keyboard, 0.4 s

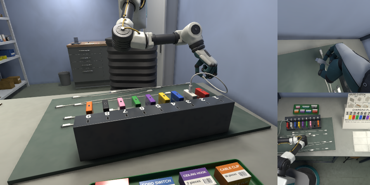R 305 247 742, -14 99 4, 83 14 -54, 4, tips 19 33 107, 18 59 108, 7 45 63, -10 43 56, -22 42 51. Base. Camera 347, -1 39 92, 100 2 0

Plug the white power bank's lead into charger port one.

> a25 r58 s26 k10 e12 j7 x4
